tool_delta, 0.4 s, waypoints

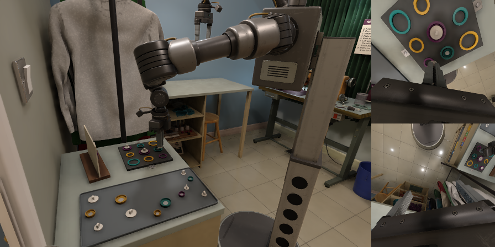R 88 16 1169, 0 100 0, -52 0 -86, 110. L -96 437 822, 0 100 0, 32 0 95, 4. Base. Camera 504, 1 38 92, 100 -3 0

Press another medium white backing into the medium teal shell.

R500500500 L528536511500500500496 B500500500
